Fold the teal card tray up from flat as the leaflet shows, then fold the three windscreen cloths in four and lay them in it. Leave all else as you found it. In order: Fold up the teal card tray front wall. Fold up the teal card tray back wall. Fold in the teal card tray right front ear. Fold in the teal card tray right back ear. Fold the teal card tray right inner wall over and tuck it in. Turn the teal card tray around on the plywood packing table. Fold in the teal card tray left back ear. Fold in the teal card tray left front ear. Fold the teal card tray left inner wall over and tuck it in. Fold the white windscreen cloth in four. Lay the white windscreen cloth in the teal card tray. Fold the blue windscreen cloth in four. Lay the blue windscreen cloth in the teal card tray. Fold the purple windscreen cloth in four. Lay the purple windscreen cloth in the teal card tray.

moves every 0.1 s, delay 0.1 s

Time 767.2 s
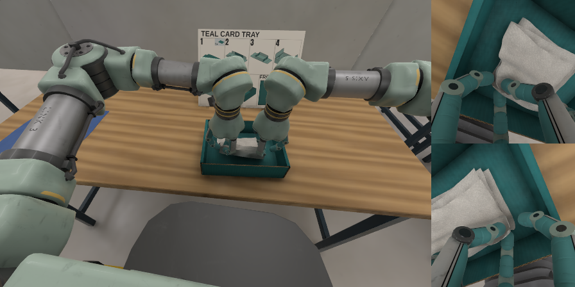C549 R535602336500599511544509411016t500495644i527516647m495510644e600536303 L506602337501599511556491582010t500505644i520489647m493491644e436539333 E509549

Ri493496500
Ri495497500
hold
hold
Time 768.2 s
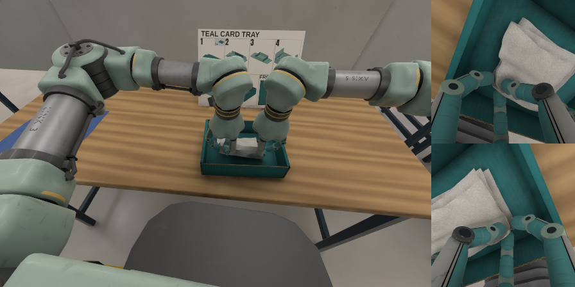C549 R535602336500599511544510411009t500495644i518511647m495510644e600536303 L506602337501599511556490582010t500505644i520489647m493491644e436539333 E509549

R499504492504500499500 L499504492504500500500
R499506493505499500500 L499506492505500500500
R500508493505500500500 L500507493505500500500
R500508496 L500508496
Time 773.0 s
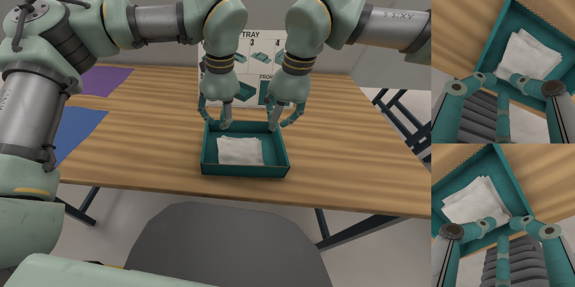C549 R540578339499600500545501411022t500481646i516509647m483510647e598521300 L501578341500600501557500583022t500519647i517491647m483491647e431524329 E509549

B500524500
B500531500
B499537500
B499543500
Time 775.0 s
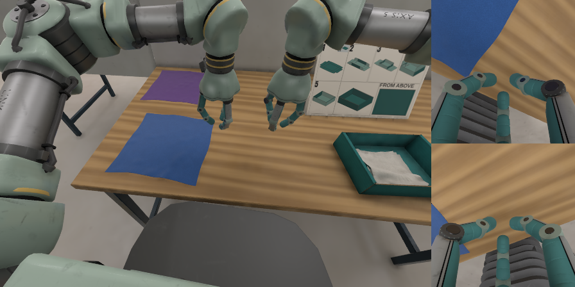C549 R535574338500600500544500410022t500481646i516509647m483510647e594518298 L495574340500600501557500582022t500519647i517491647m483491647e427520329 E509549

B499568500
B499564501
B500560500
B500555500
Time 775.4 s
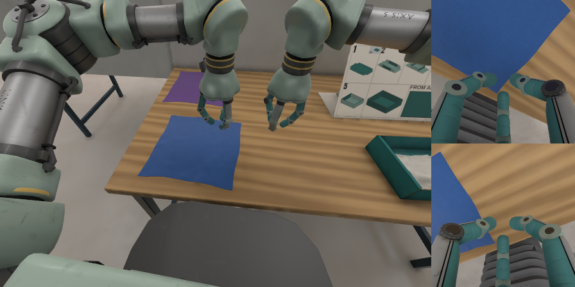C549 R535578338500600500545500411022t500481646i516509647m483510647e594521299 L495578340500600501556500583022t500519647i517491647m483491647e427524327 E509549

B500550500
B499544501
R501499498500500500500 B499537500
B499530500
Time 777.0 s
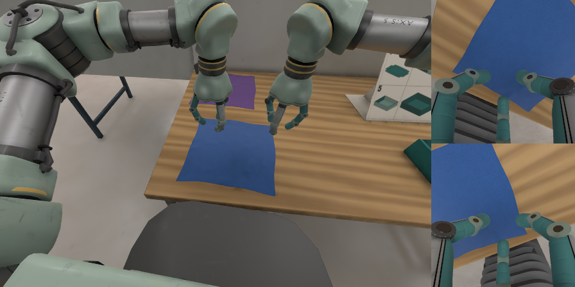C549 R545584339500600500543500410041t500471647i525514647m476514647e603526299 L495584343500600501557500582042t500529647i525486647m475486647e427528327 E509549

R515526501500504500500 L467526514
R514528500500504500500 L469528513500504500500
R513530500500504500500 L471530512500503500500
R511531499500504500500 L475531511500504500500
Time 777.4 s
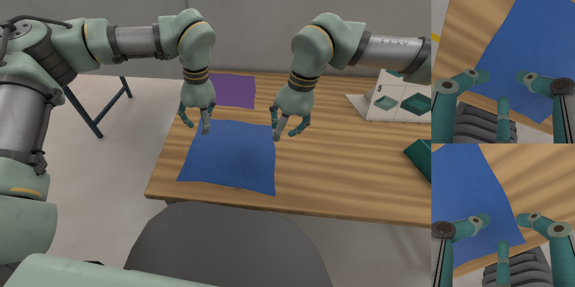C549 R549593339500600500539500408042t500471647i525514647m475515647e606532298 L486593348500600500560500580042t500529647i525486647m475486647e419534326 E509549

R510533499500504500500 L477533509
R508534499 L480534508500503500500
R506535499500502500500 L483535506
R504535499 L486535505
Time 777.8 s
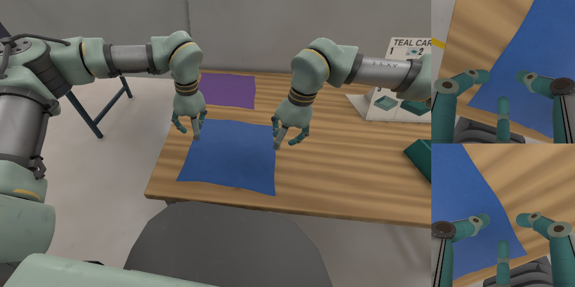C549 R552603340500600500536500407042t500471647i525514647m475515647e609538298 L479603351500600500563500578042t500529647i525486647m475486647e414540325 E509549

R503529499 L490530503
R502523498 L494523502
hold
hold
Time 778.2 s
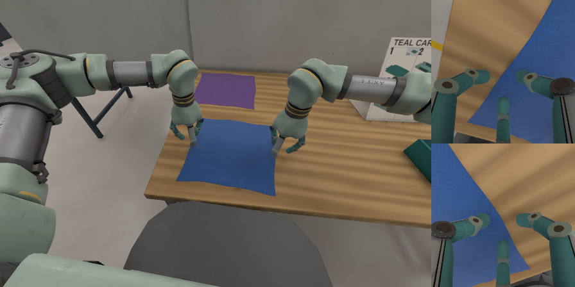C549 R553611339500600500536500407042t500471647i525514647m475515647e609543298 L477611352500600500563500578042t500529647i525486647m475486647e412545325 E509549

R500501499 L499501499
hold
hold
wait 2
L499499499
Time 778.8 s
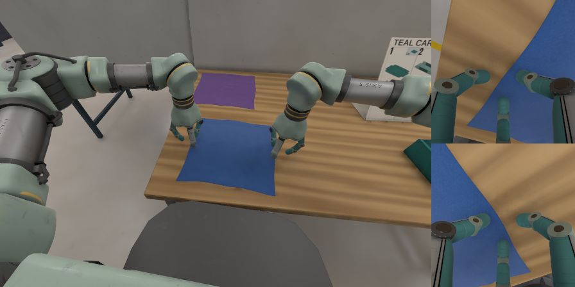C549 R553612339500600500536500407042t500471647i525514647m475515647e609544298 L477612352500600500563500578042t500529647i525486647m475486647e412545325 E509549

R499499499
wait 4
R500500500 L500500500
R500502500500501500500 L501502500500501500500
R500505500 L501505501
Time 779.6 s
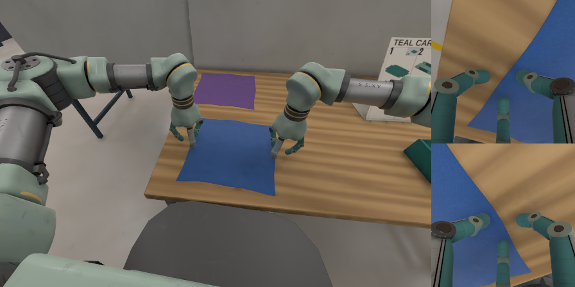C549 R552612340500600500536500407042t500471647i525514647m475515647e609544298 L476612352500600500563500578042t500529647i525486647m475486647e412546325 E509549

R499508500500502500500 L501507501
R499509500 L501509501500501500500
R499510500 L501510500
R500508499 L500509499
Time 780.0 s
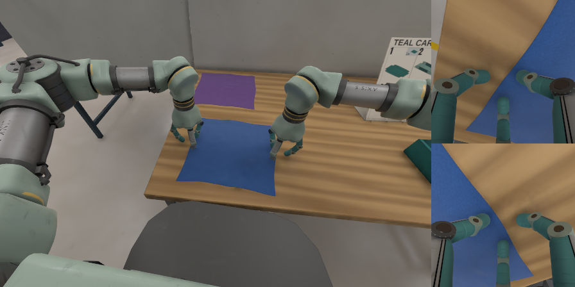C549 R552615340500600500534500406042t500471647i525514647m475515647e609546299 L477615353500600500564500577042t500529647i525486647m475486647e412547325 E509549

R500507499 L500507499
hold
hold
hold
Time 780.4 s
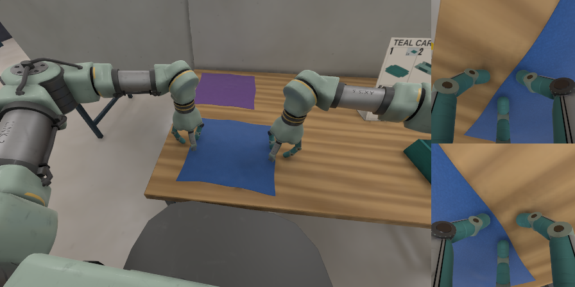C549 R552617340499600500534500406042t500471646i525514647m475514646e609547299 L477617353500600500564500577042t500529647i525486647m475486647e412548326 E509549

Rt500504500i496498499m503498500 L500501499t500495500i496502500m504502500
R499501499t500505500i495497500m504498500 L501501499i495503500
Lt500495500i495503500m504502500
R498501499t500505500i496498500m504498500 L501501498t500494500i495503500m504502500
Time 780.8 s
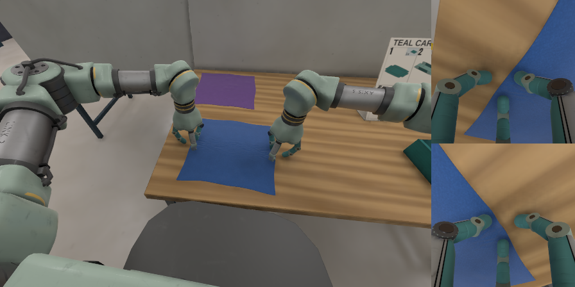C549 R553616343499600500533500405034t500475646i521512647m478513646e609546301 L478616356501600500565500576034t500525647i521488647m478487647e413548330 E509549

R498501499t500505500i495497500m504498500 L501501498i495503500m504502500
R498501499i495497500m504498500 L502501498t500494500i495503500m504502500
R498501499t500505500i495497500m504498500 Lt500494500i495503500m504502500
Rt500505500i495497500m504498500 L502501498t500494500i495503500m504502500
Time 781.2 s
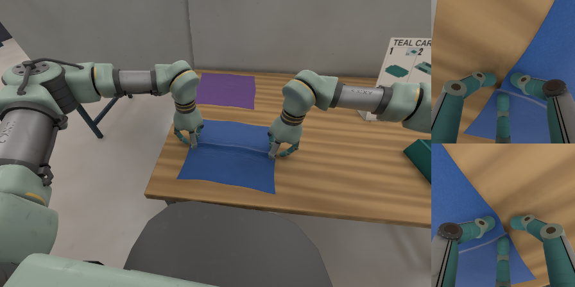C549 R552616343499600500533500405024t500480646i516509647m481511646e608546301 L479616356501600500565499576023t500519647i516491647m482489647e414548330 E509549

R498501499i495497500m504498500 Lt500494500i495503500m504503500
Rt500505500i495497500m504498500 L501501497t500494500i494503500m504503500
R498501498t500505500i495497499m504498500 L501501497t500494500i494503500m504503500
R498501498t500505500i495497499m504498500 L501502497t500494499i494503499m505502500
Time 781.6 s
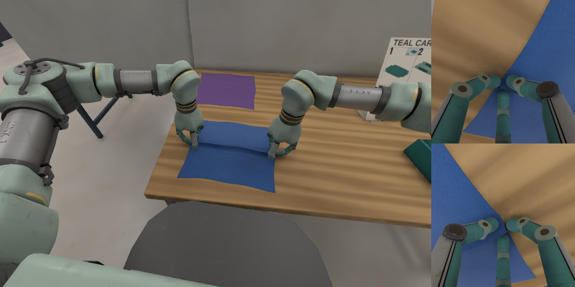C549 R552616343499600500533501406013t500485647i511506647m486509646e608546301 L480616356501600500565499576011t500512647i510494647m486492647e414548330 E509549

R498501498t500505500i495497500m504498500 L501502498t500494499i494503499m505502500
Rt500505500i496498500m504497500 L501502498t500494499i494503499m505503499
R499501499t500505500i496498500m504497500 Lt500495500i495503500m505502500
Rt500505500i495497499m504497500 Lt500495500i494504499m505502500
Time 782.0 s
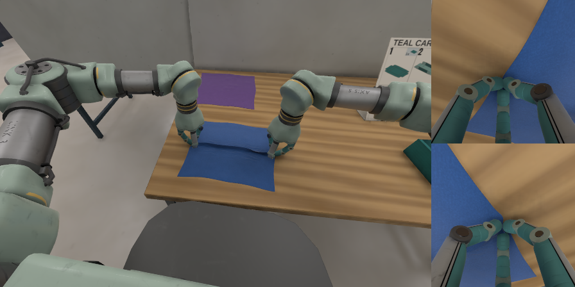C549 R551616343499600500533500406004t500491647i507504647m489506647e608546302 L480616356500600500565500576002t500507647i506496648m489494647e414548331 E509549

Rt500505500i494497499m505498500 Lt500494500m501500500
Rt500506500i494497499m505497500 Lt500497498i495503497m504502498
Rt500502499i496498498m503499499 Lt500489494i485509491m514508493
Rt500510495i486492492m513493493 Lt500482489i477514483m523513485
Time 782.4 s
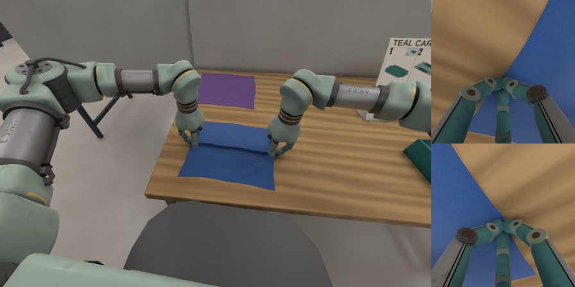C549 R551616343499600500533500406002t500493648i507503649m490506648e607546302 L480616356500600500565500576000t500506648i505496648m489494648e415548331 E509549

Rt500518489i477487483m522488485 Lt500477486i472517477m528516480
Rt500523486i471484478m528485480
Ri472484478 L501502498t500478486
Rm527485480
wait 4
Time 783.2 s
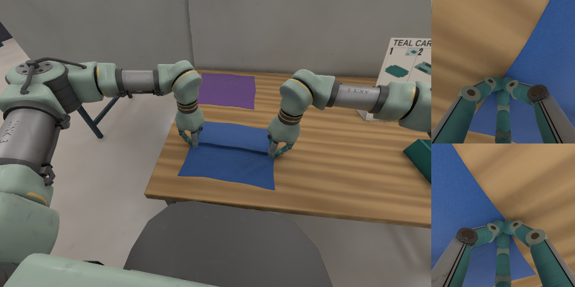C549 R551616343499600500533500406000t500494647i505503648m491505647e607546302 L480616356500600500565500576000t500505647i505496648m490495647e415548331 E509549

R501500499 L500501498
R501498498 L500498498
R501493498 L500493498
R501487498 L500487498
R501479499 L500479498
R500472499 L500472499
R500465499 L500465499
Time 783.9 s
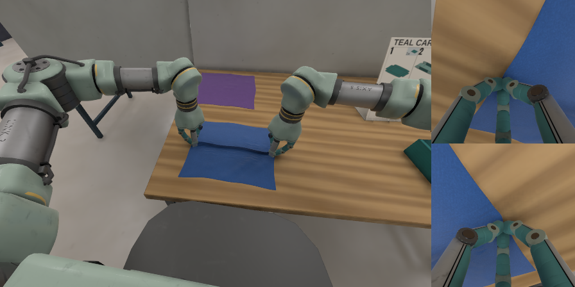C549 R550613340499600500534500406000t500494647i505504648m491505647e607544300 L479613352500600500564500577000t500505647i505496648m490495647e414545326 E509549

R500460499 L500460499
R500456499 L500456499
R500454499 L500454499
R500453499 L500454499
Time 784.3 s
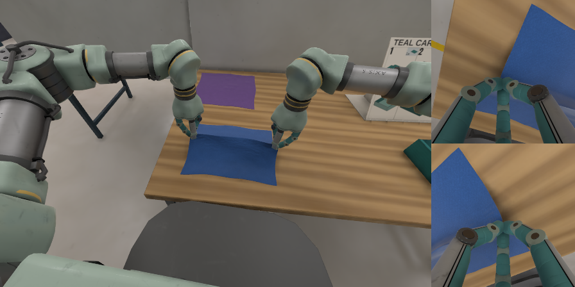C549 R550602340499600500534500406000t500494647i505504648m491505647e607536299 L479602352500600500564500577000t500505647i505496648m490495647e414538325 E509549

R499454498 L500454498
R499456496 L500456496
R499459493 L500458493
R498462488 L499461488
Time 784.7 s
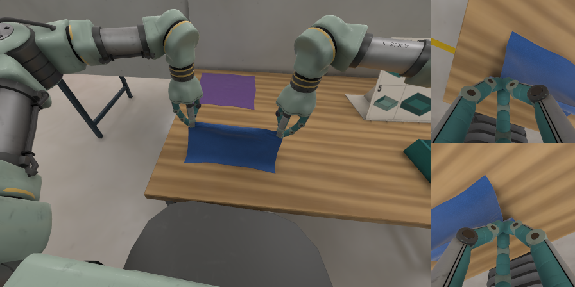C549 R550588340499600500534500406000t500494647i505504648m491505647e606528297 L479588352500600500564500577000t500505647i505496648m490495647e414530323 E509549

R498465482 L498465482
R497471478 L497471479
R497477476 L496477476
R497483474 L496483474
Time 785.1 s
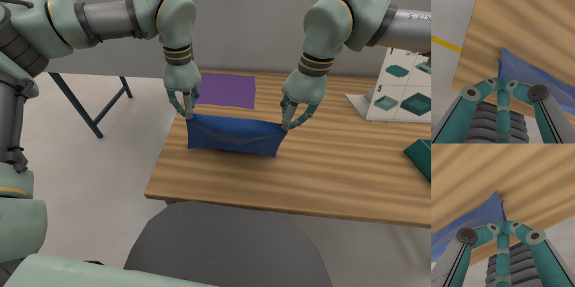C549 R549578335499600500534500406000t500494647i505504648m491505647e607523294 L479578347500600500564500577000t500505647i505496648m490495647e413524321 E509549

R496487473 L496487472
R496489470 L496490470
R496491468 L496491468
R496493466 L495493466
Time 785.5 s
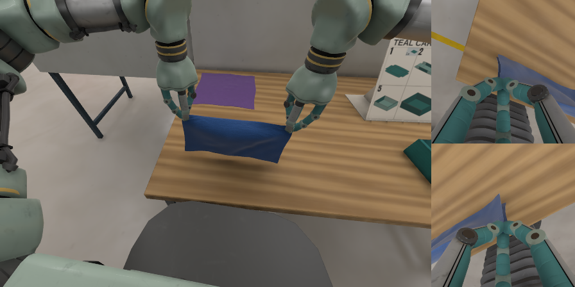C549 R548575328500600500534500406000t500494647i505504648m491505647e609521291 L477575339500600500564500577000t500505647i505496648m490495647e410522319 E509549

R496495466 L495494466
R496496470 L496496470
R497497477 L497497477
R498498486 L498498486
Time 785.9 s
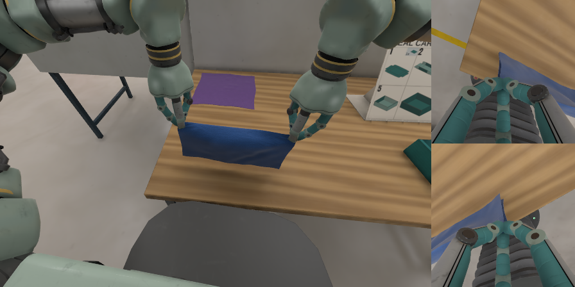C549 R548573320500600500533500405000t500494647i505504648m491505647e612520291 L477573333500600500565500576000t500505647i505496648m490495647e408521322 E509549

L499499492
R499499496
hold
hold
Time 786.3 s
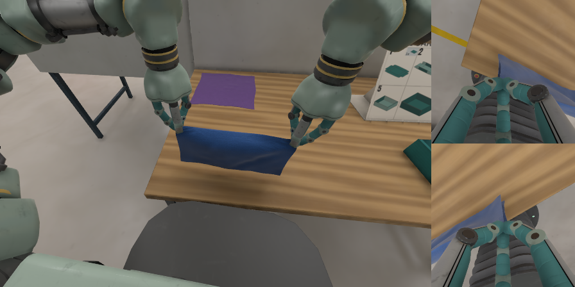C549 R548573318500600500533500405000t500494647i505504648m491505647e612520290 L477573331500600500565500576000t500505647i505496648m490495647e407521322 E509549

hold
R500499499
hold
hold
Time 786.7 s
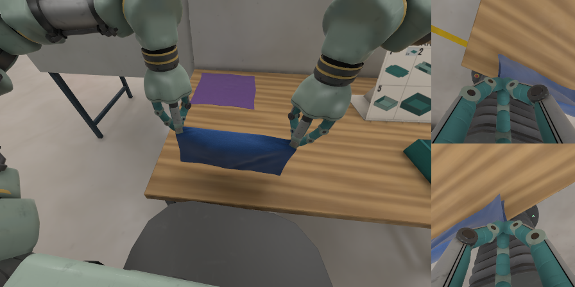C549 R547573318500600500533500405000t500494647i505504648m491505647e612520290 L477573331500600500565500576000t500505647i505496648m490495647e407521322 E509549

hold
hold
hold
hold
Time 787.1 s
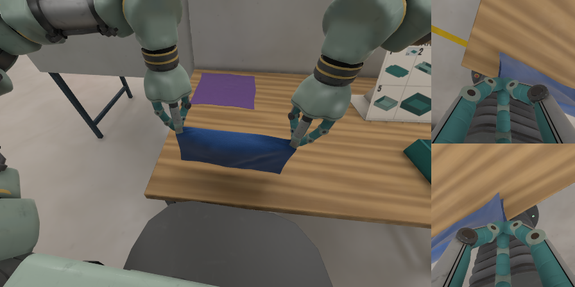C549 R547573318500600500533500405000t500494647i505504648m491505647e612520290 L477573331500600500565500576000t500505647i505496648m490495647e407521322 E509549

hold
hold
hold
hold
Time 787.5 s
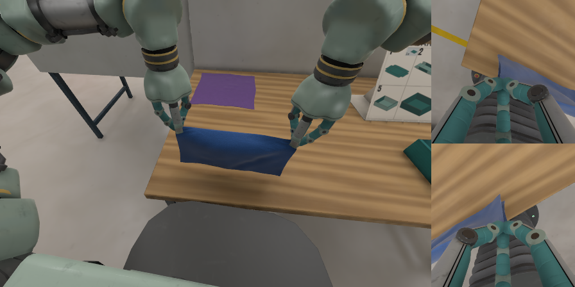C549 R547573318500600500533500405000t500494647i505504648m491505647e612520290 L477573331500600500565500576000t500505647i505496648m490495647e407521322 E509549

hold
hold
hold
hold
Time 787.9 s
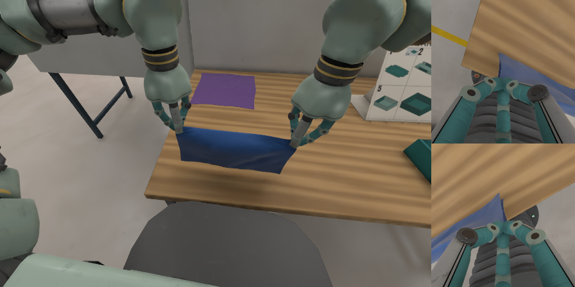C549 R547573318500600500533500405000t500494647i505504648m491505647e612520290 L477573331500600500565500576000t500505647i505496648m490495647e407521322 E509549

hold
hold
hold
hold
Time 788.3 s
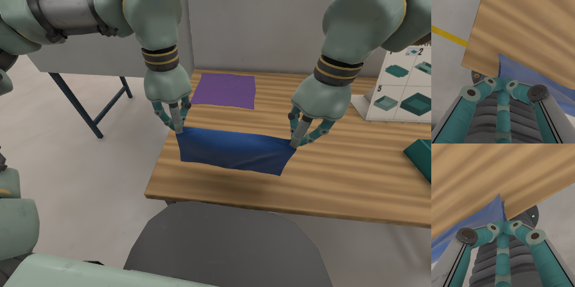C549 R547573318500600500533500405000t500494647i505504648m491505647e612520290 L477573331500600500565500576000t500505647i505496648m490495647e407521322 E509549

hold
hold
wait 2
L500499499
R500502500 L500502500
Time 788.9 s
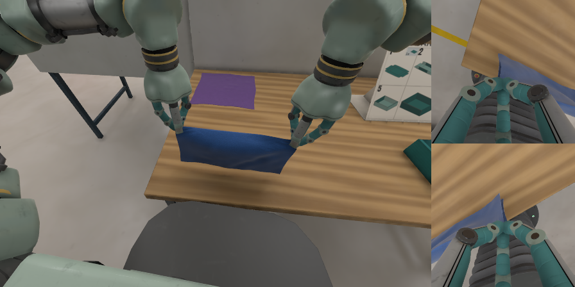C549 R547573318500600500533500405000t500494647i505504648m491505647e612520290 L477573331500600500565500576000t500505647i505496648m490495647e407521322 E509549

R500505501499500500500 L500505501499500501500
R500512504498500500500 L500511504498500501500
R501517507497500500500 L501516507496500501500
R501520510495500501500 L502519511495500501500
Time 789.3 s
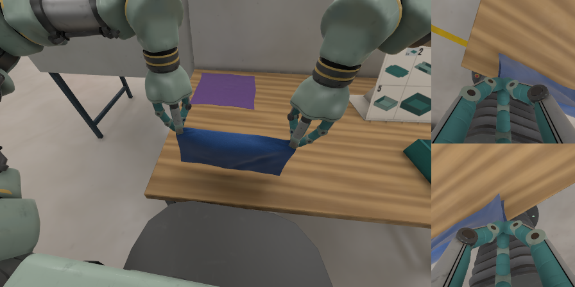C549 R548575319500600499533499405000t500494647i505504648m491505647e612521292 L477575332499600499565501576000t500505647i505496648m490495647e408523323 E509549

R502520513494500501500 L502519514494500501500
R503517517493500501500 L503518517493500501500
R504515520493500501500 L503516520493500501500
R504513523493500501500 L504514523493500501500
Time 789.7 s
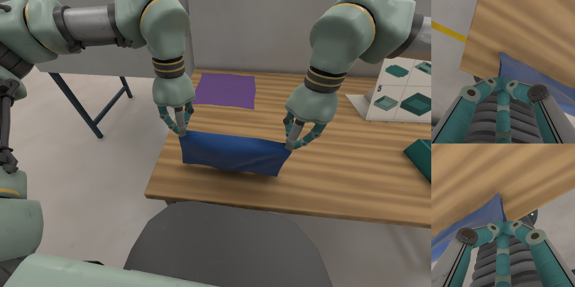C549 R548581321499600492534493406000t500494647i505504648m491505647e610526293 L476581332498600492564507576000t500505647i505496648m490495647e410527321 E509549

R504513525493500502500 L504513525493500501500
R504513525493500502500 L505512525493500501500
R505513525493500502500 L504513525492500501500
R504514524493500501500 L504514524492500501500
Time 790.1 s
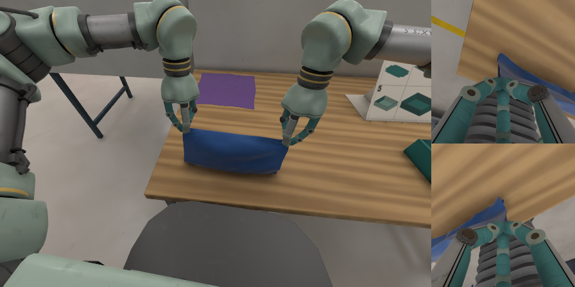C549 R549586328497599484534486407000t500494647i505504648m491505647e607528296 L478585340497599484564514576000t500505647i505496648m490495647e415529323 E509549

R504514523492500501500 L504515523492500502500
R504515523492500501500 L504515523493500502500
R504515523492500501500 L504515522493500502500
R504516522493500501500 L504516522493500501500
